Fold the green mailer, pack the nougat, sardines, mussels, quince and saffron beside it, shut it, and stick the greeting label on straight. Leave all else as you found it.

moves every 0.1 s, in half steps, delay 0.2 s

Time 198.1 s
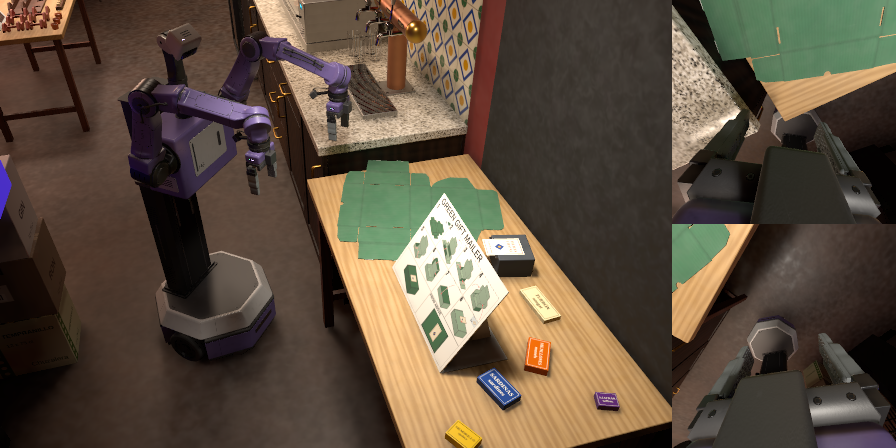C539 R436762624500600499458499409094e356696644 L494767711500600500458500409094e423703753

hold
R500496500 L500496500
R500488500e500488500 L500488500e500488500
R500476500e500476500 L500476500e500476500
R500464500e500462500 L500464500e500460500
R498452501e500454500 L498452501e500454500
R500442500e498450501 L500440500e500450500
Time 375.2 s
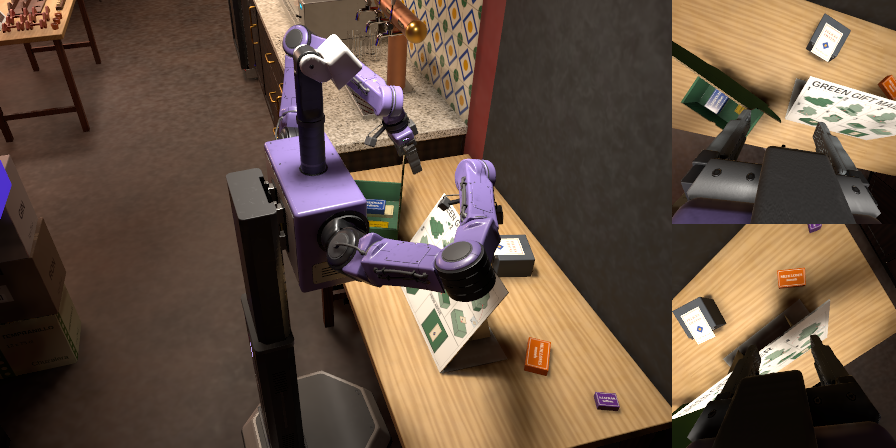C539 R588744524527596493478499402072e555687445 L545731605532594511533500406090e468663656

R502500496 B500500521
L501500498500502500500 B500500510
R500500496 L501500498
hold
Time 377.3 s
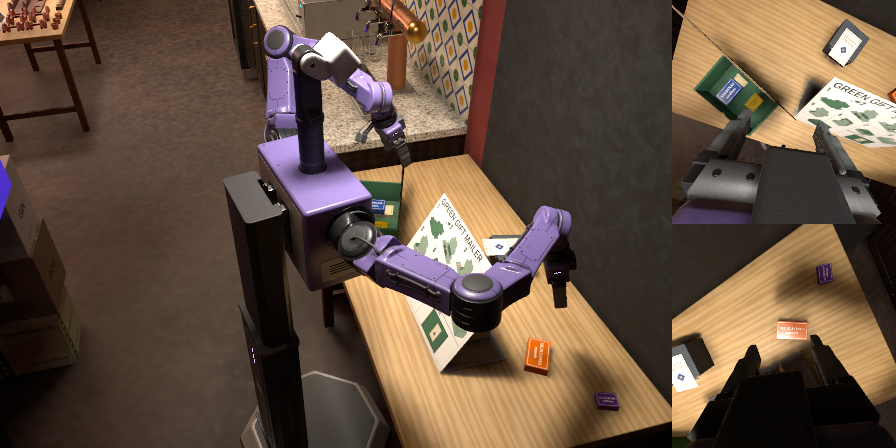C539 R631766502526596496488500401072e561705441 L539731612531594514542500409090e457663656

R572572419e510522507
R569572417
R566572414
R566572414
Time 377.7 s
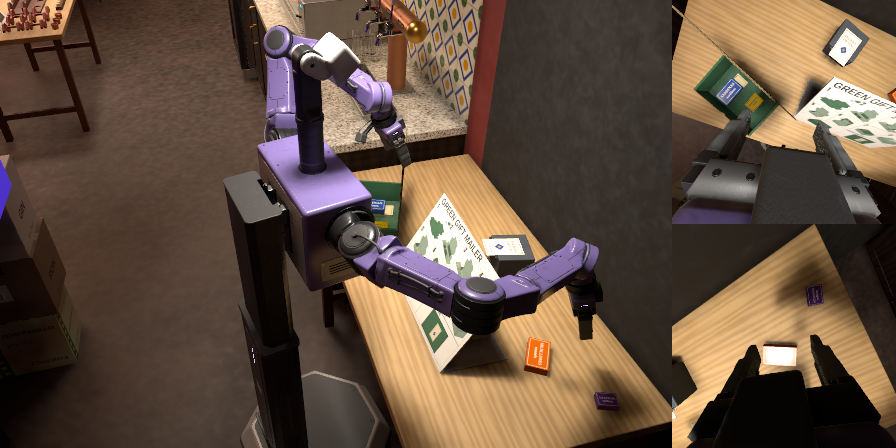C539 R644778488527596497488500401072e562708442 L538731612531594514542500409090e457663656

R564572413
R560568417
R540546441
hold
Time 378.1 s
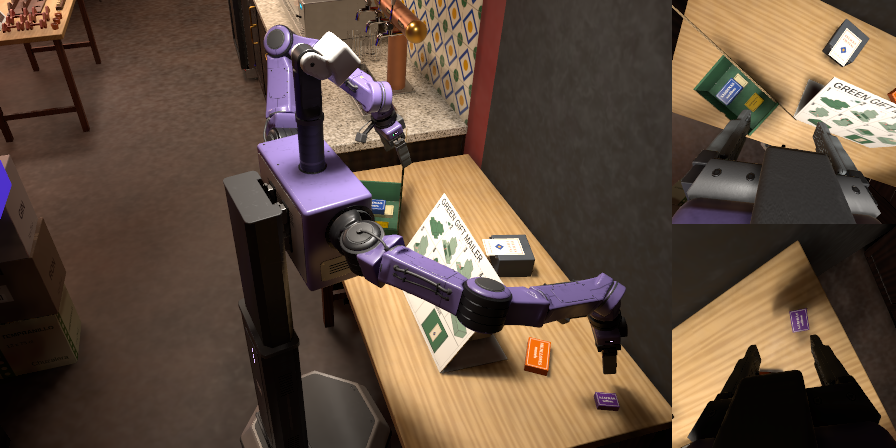C539 R656791472526596497488500401072e566712447 L539731612531594514542500409090e457663656

hold
hold
hold
R502500501
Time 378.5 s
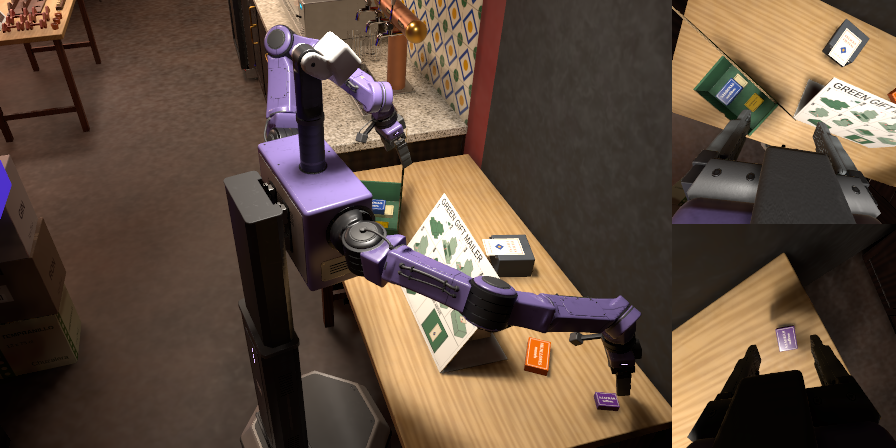C539 R661797465527596497488500401072e569714450 L539731612531594514542500409090e457663656

L502500501
L501500503
hold
hold
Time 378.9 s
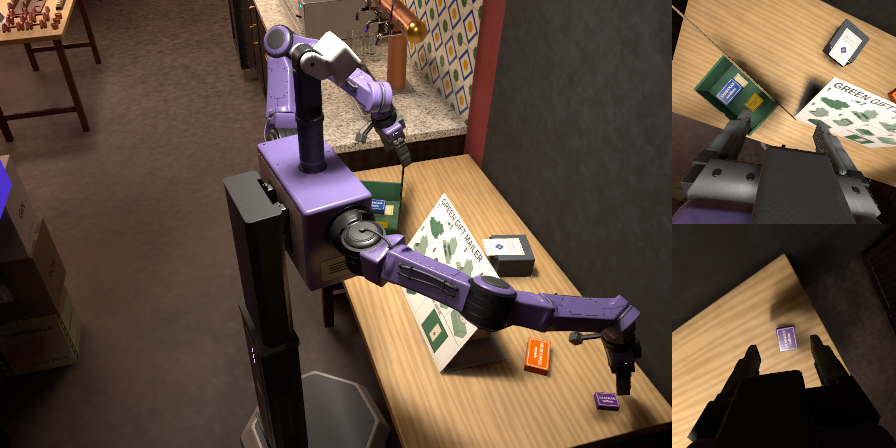C539 R661797465527596497488500401072e569714450 L539731612531594514542500409090e457663656

hold
hold
hold
R498532499
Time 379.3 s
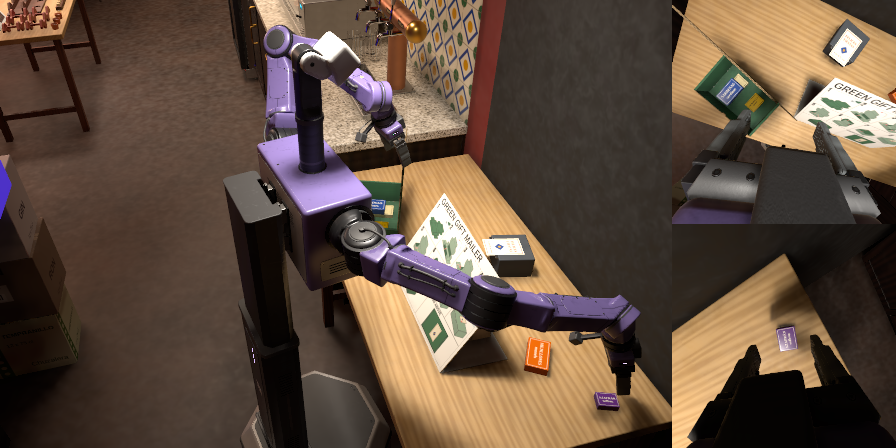C539 R661797465527596497488500401072e569714450 L539731612531594514542500409090e457663656

R495562497
R495586497
R496588498
R498578499e510538522
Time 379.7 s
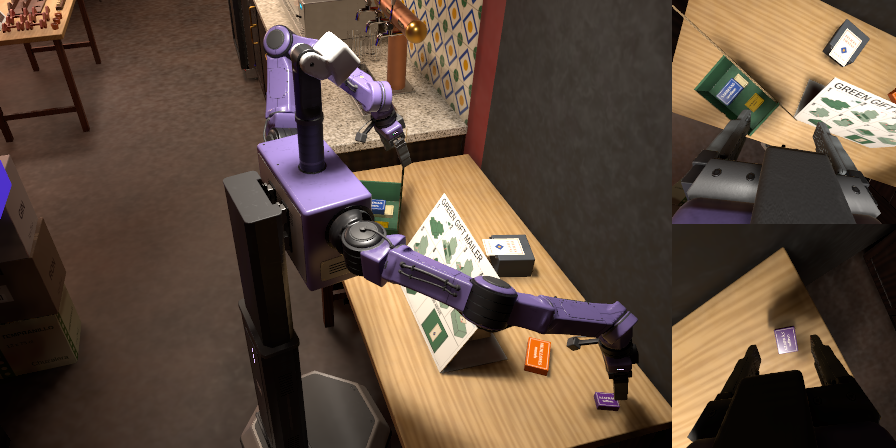C539 R660804465527596497488500401072e570716451 L538731612531594514542500409090e457663656

R498564499
R500544500
R500526500
R500512500
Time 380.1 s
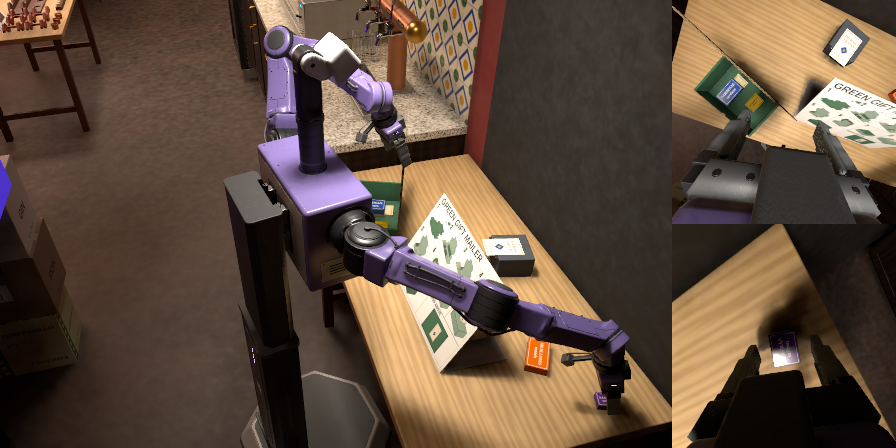C539 R660817465527596497488500401072e572722456 L539731612531594514542500409090e457664656

hold
hold
R500500500500500500460
R500500500500500500460
R499500502500500500460
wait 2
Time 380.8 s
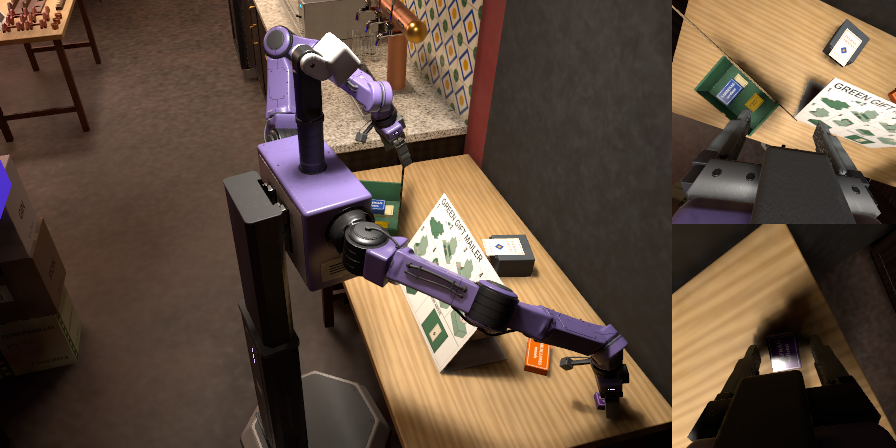C539 R660820465527596497488500401072e573725457 L539731612531594514542500409090e457664656

hold
R500500500500500500478
hold
hold
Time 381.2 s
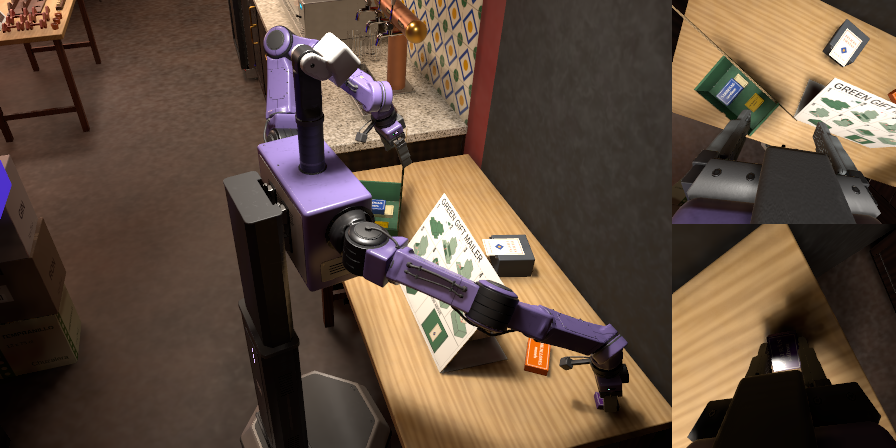C539 R660820465527596497488500401039e573724457 L539731612531594514542500409090e457664656

hold
R498498499
R498488499
R497472501
R493438515500498500500
R486408531
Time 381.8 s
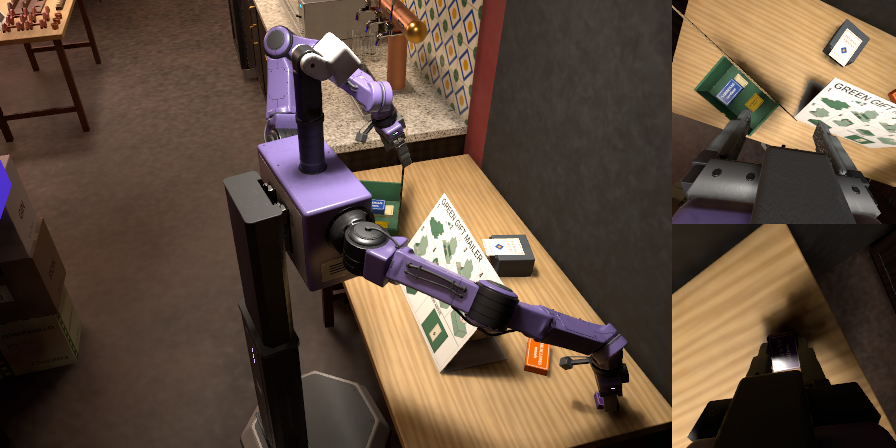C539 R660819465527596497488500401038e573724457 L539731612531594514542500409090e457664656

R473394554500496500500
R462398573500496500500e469458457
R455404585500494500500
R453406588499494502500
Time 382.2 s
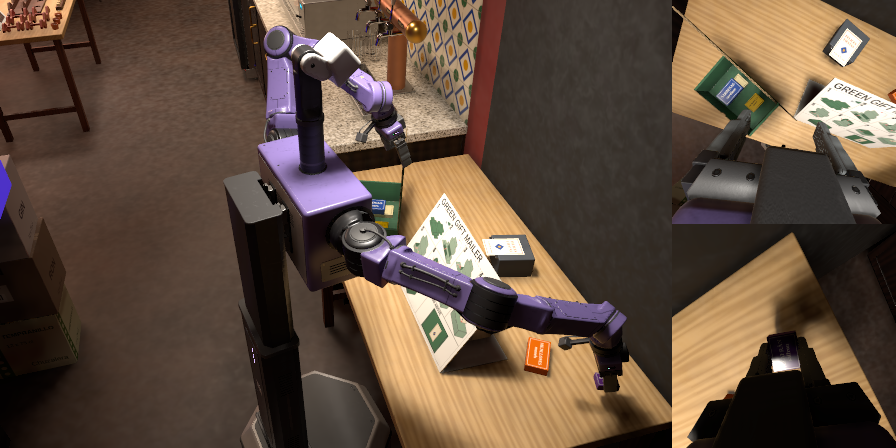C539 R657804471528596497490500401038e570716451 L539731612531594514542500409090e457664656

R452404586501494503500
R448404584501494503500
R444404580501494503500
R438404577499494502500
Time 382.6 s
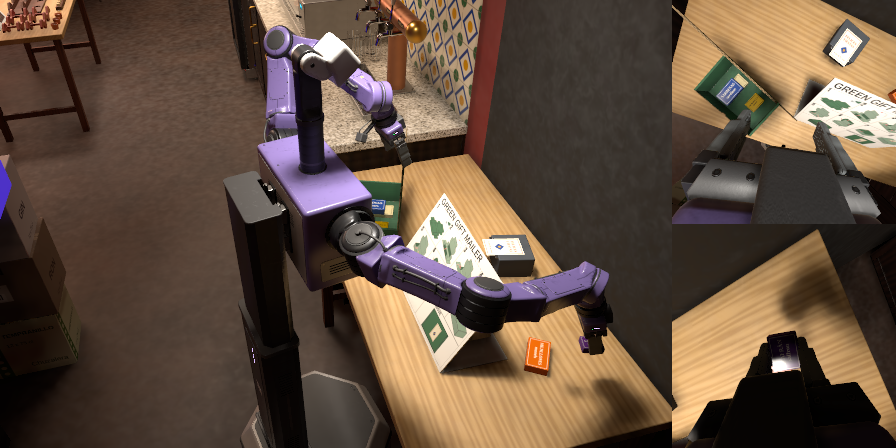C539 R649787486528596498493500400038e565710445 L539731612531594514542500409090e457664656

R434406573499494502500
R430408571500494500500 L500500500
R422414570499494502500e490484493
R416420569499494502500
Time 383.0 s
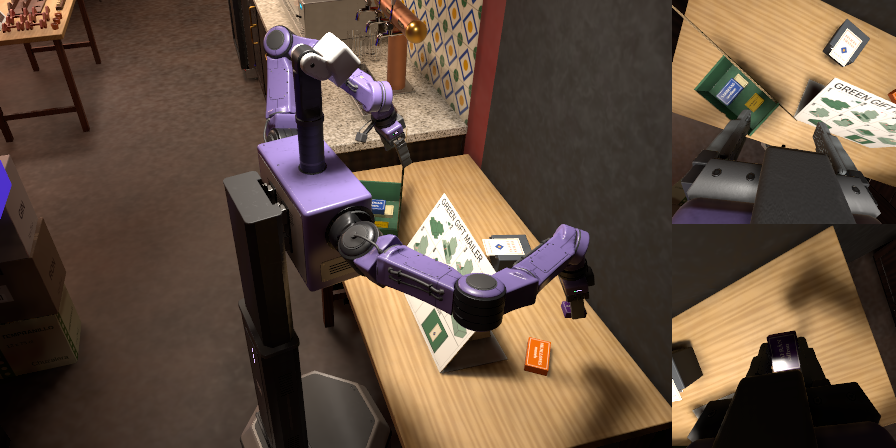C539 R638770499528596499497500400038e562706443 L539731612531594514542500409090e457664656

R407428568499494502500
R402434569501494503500
R396444569501494503500
R393452570499494502500
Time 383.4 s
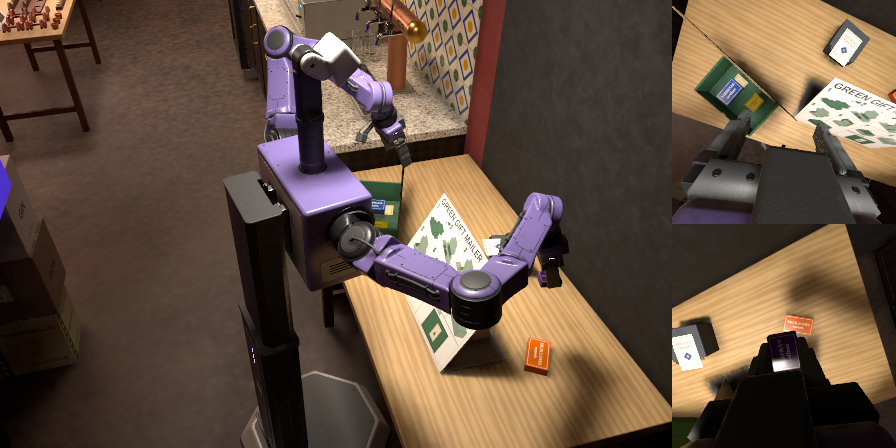C539 R623756511528596500500500400038e560703442 L539731612531594514542500409090e457664656

R391462571499494502500e508470517
R388468572499494502500
R385476573501494503500
R384482575501494503500
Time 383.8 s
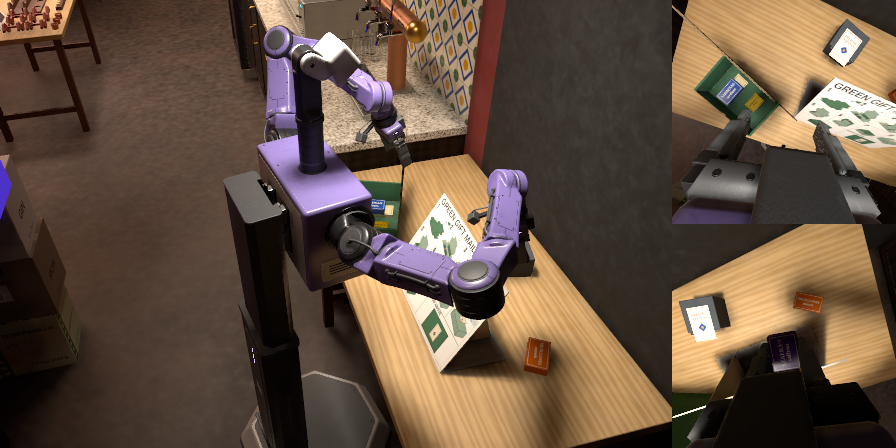C539 R604748523528596501504500400038e560698443 L539731612531594514542500409090e457664656

R384488575499494502500
R385492577499492502500e520438566
R385494577e519438575
R391496573501494503500
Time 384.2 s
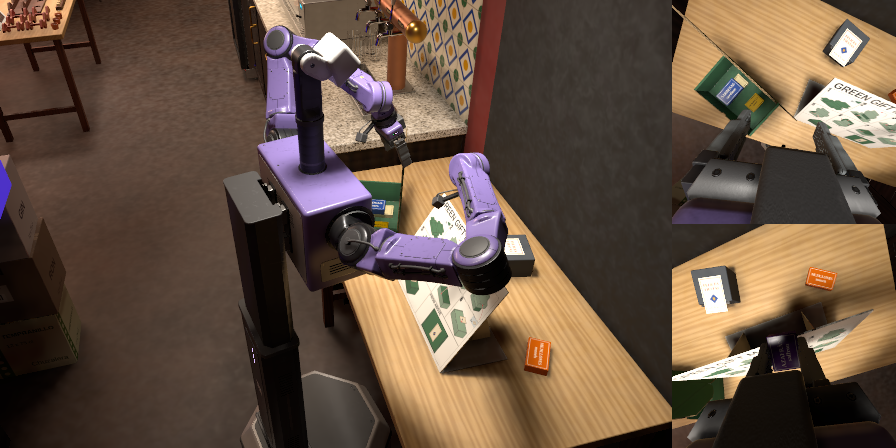C539 R584744536528596502507499400038e563689450 L539731612531594514542500409090e457664656

R425498549
R460500526
hold
hold
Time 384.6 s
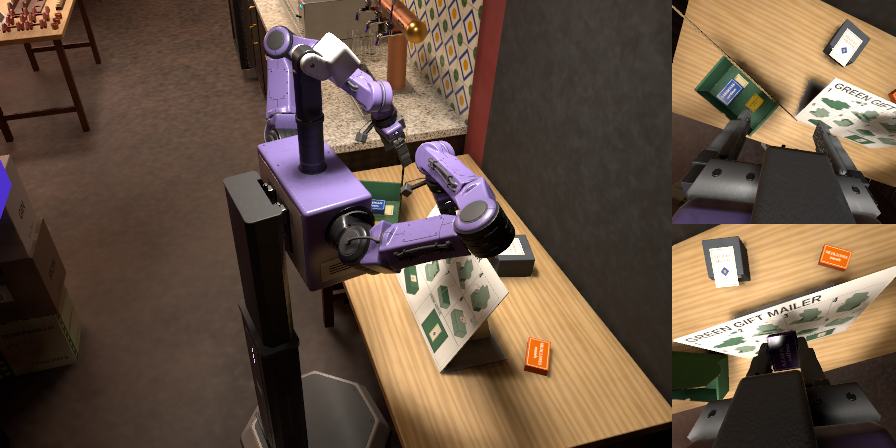C539 R568744547528596502510499401038e565678463 L539731613531594514542500409090e457664656

hold
hold
hold
R500498504
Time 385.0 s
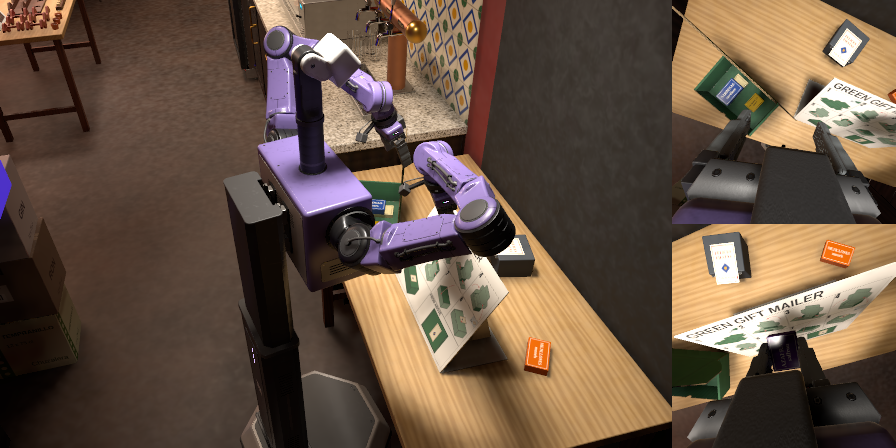C539 R567744547527596503510500401038e565678464 L539731612531594514542500409090e457664656

R500498504
R500500504
hold
hold
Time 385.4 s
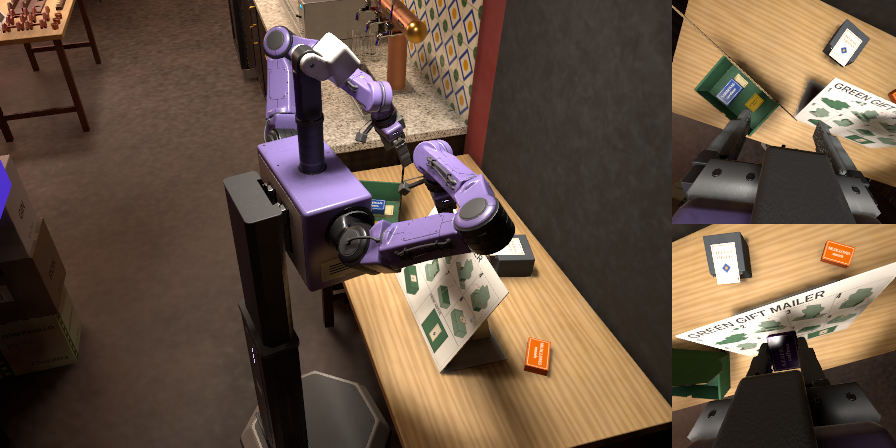C539 R567744548527596503511500401038e565677465 L539731612531594514542500409090e457664656

hold
hold
B500500496
B499500489
B499500479
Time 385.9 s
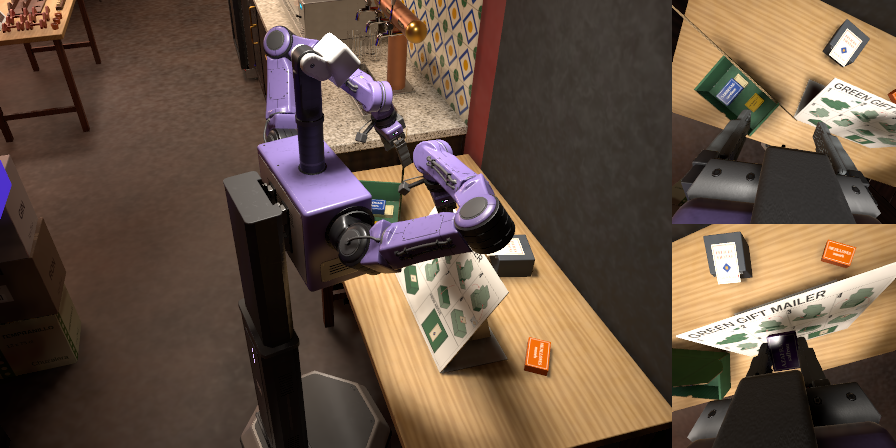C539 R567744548527596503510500401038e565677465 L539731612531594514542500409090e457664656

B498500470
B498500463
R501500496 L501500498 B497500456
L501500498 B497500449
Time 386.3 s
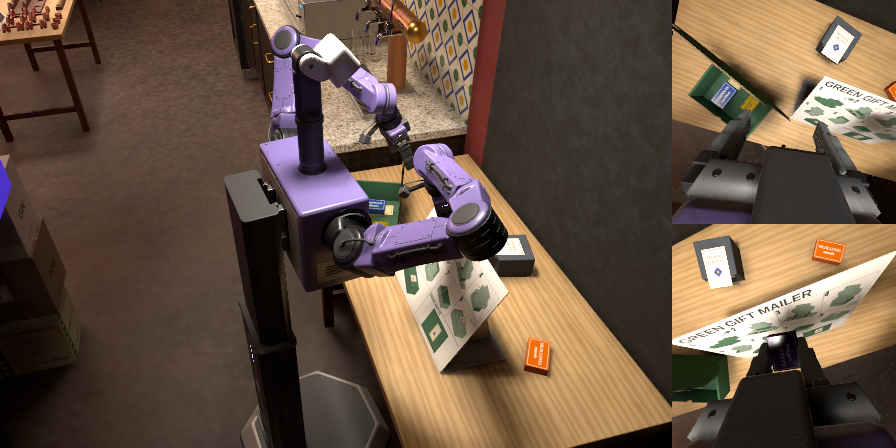C539 R567744542527596501504500400038e561677460 L543731608532594512536500407090e462664656

B496500441
B496500435
R499498498 B496500430
B496500426
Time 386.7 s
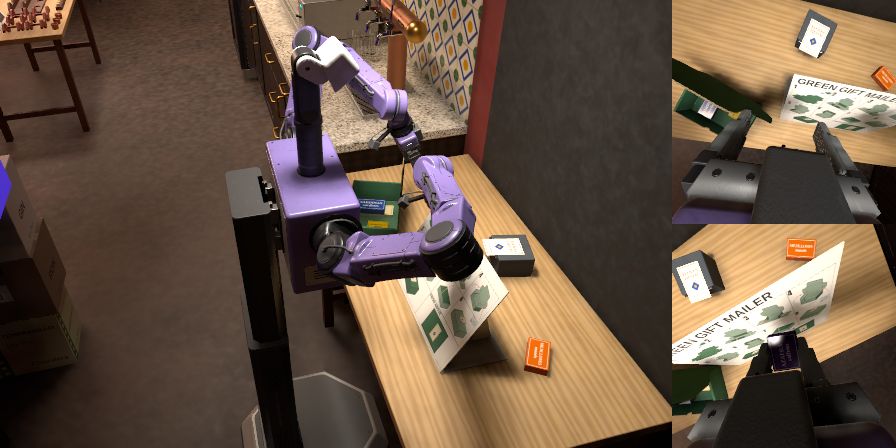C539 R565744526527596497489500401038e547677447 L551732595533594507521500402090e478664655

L500500498 B495500422
B495500418
R498500500 B495500415
B495500413
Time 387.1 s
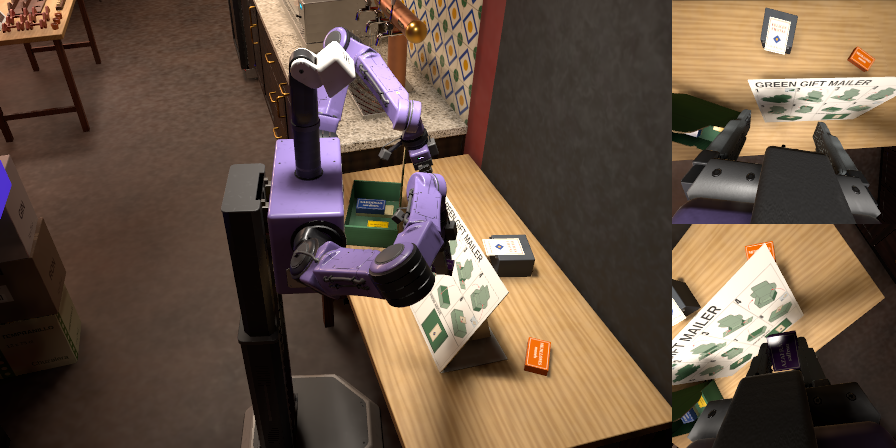C539 R557744505526596491468500405038e523677432 L558732575534594500499500400090e500664650

B494500412
B494500412
B494500413
B495500414
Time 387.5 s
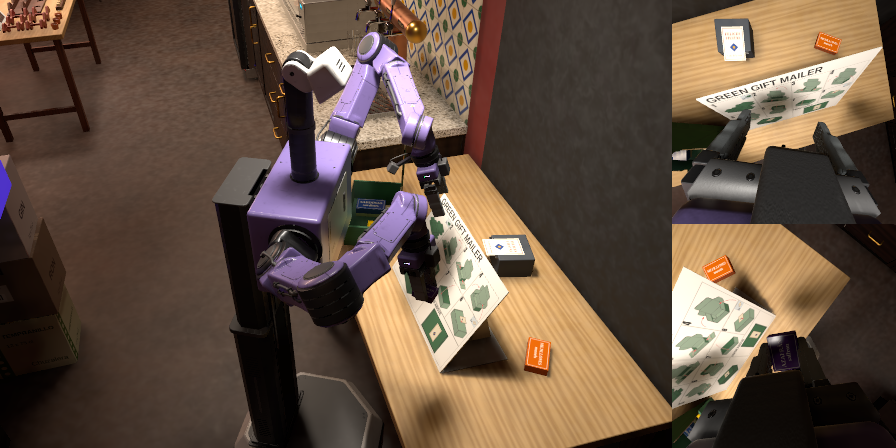C539 R543744484523596485445500416038e493677421 L562732551533594491475500403090e523663638

B495500416
B495500419
B495500423
B495500428
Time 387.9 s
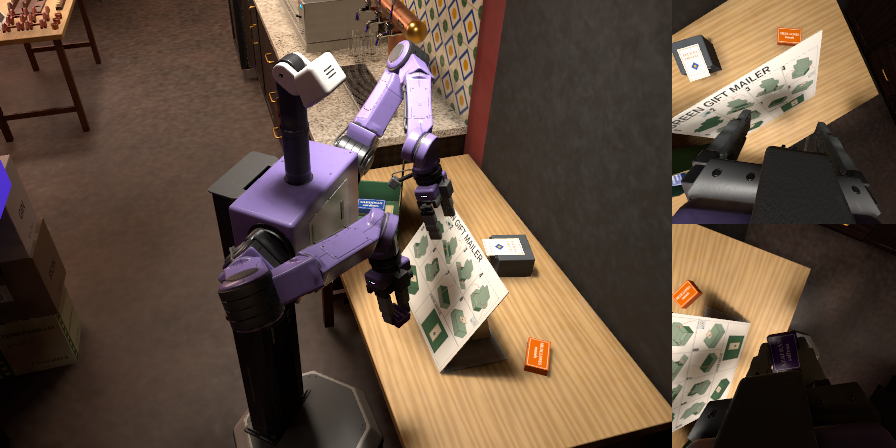C539 R525744467518596480427500432038e460677419 L559732528530594484452500412090e543663621

B496500433
B496500439
L501500502 B496500446
B497500453
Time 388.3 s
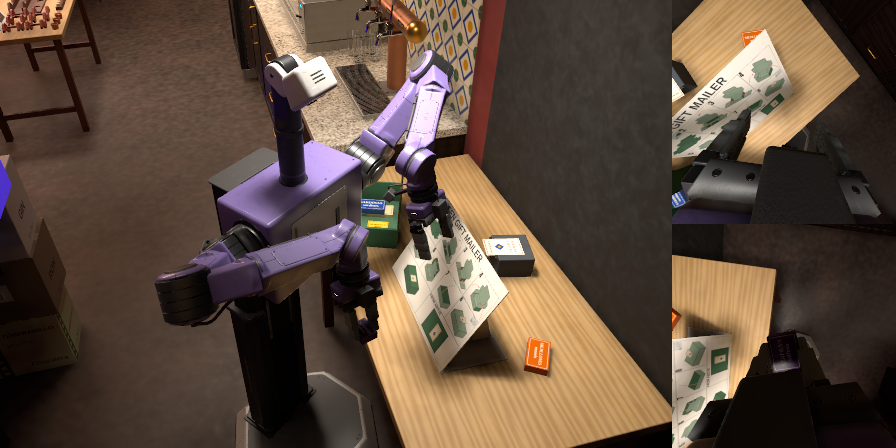C539 R507744457514596477414500448038e433677422 L553731509526594478435500424090e556663604

R501500501 B498500460
B498500468
R503500500 L501500501 B498500476
B499500484
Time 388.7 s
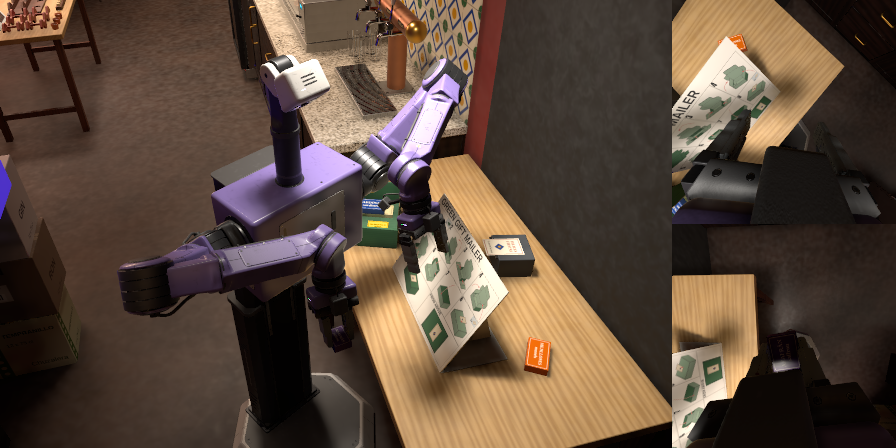C539 R494744452511596475408500460038e415677428 L547731498523594475426500433090e563664590

R503498503
L502500501
R502500501
L502500501
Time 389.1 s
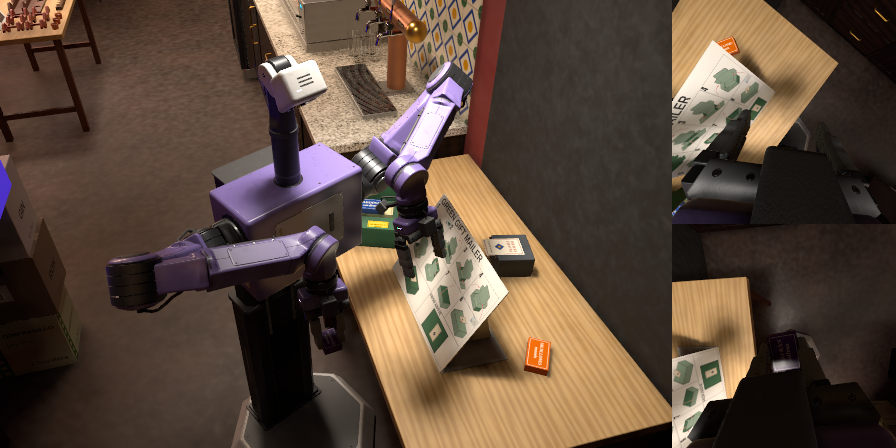C539 R491744451510596475407500464038e410677431 L545731495522594474423500436090e565664585

hold
hold
hold
hold
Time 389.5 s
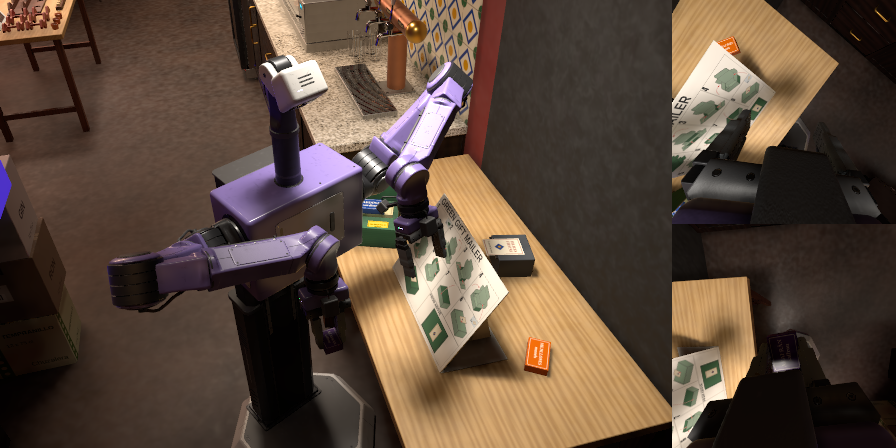C539 R491744451510596475407500464038e410677431 L545731495522594474423500436090e565664586

L533526483503512500500e531528484
L565552463504522501500e554548473
L594570451507530501500e565564466
L603570448507532501500
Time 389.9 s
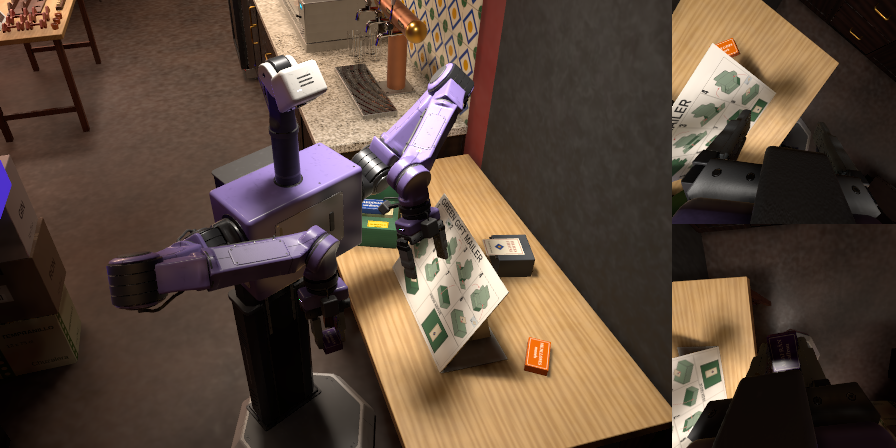C539 R491744451510596474407500464038e410677431 L547733494521594474421501439090e566665585

L607566454507534501500
L606562458507534501500
L609558463507534501500
L612558466506534500500e533556476
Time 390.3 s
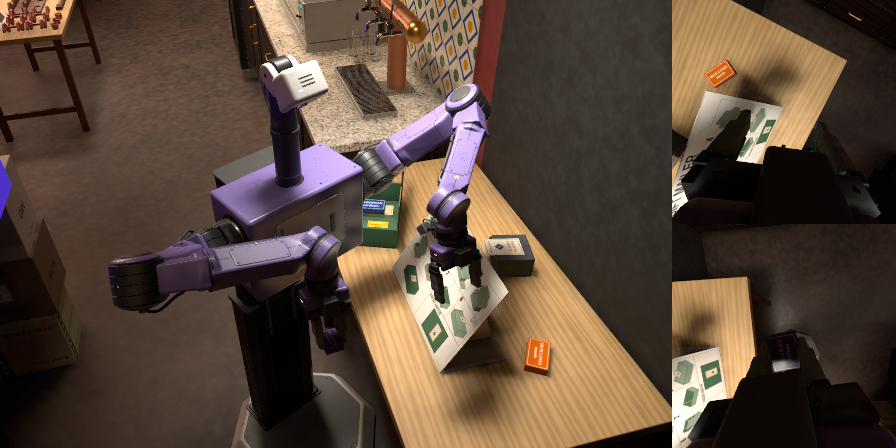C539 R491744451510596475407500464038e410677431 L565746485515596475411502455090e577675579

L617558470506534500500e531556476
L618560474504532501500e526554475
L618560481506532502500e522550471
L614562489507532501500e519548469
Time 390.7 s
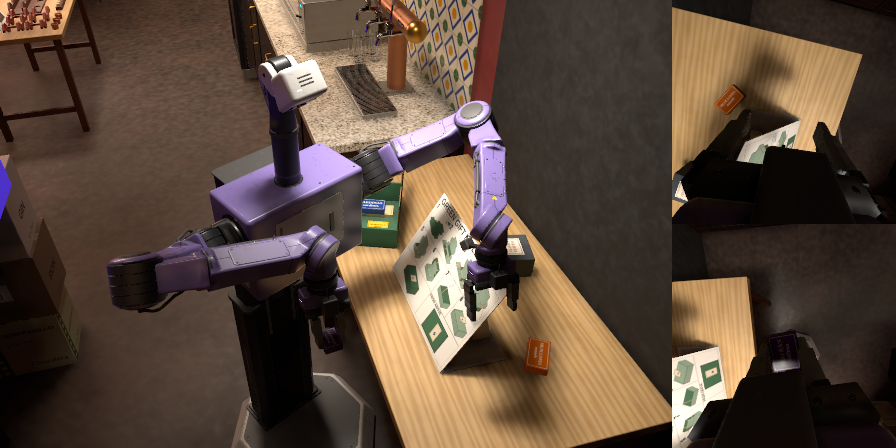C539 R491744451510596475407500464038e410677431 L585756479509597477403503475090e583685575

L612566497506534500500e517548467
L610572506506534500500e516552469
L604578516506534500500e513554475
L596584528506534500500e512556479
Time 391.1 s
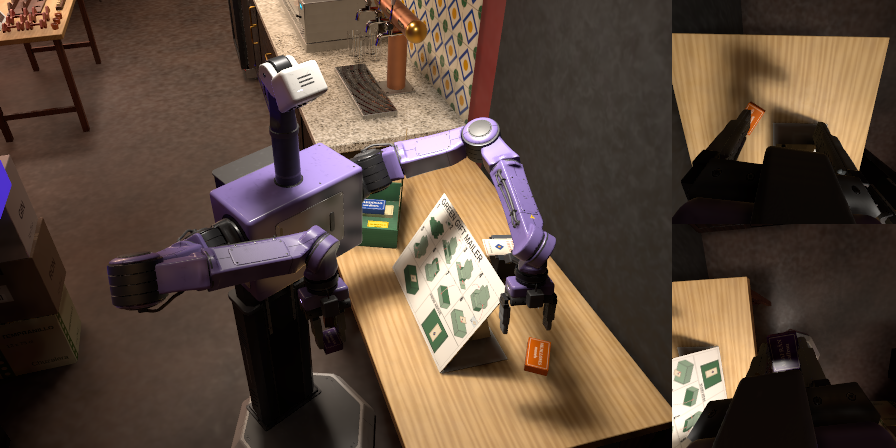C539 R491744451510596475407500464038e410677431 L605767477503598480400502495090e586693569

L583592544506534500500e512556486
L570596556506534500500e510556498
L556600568507532501500
L542596569506530500500
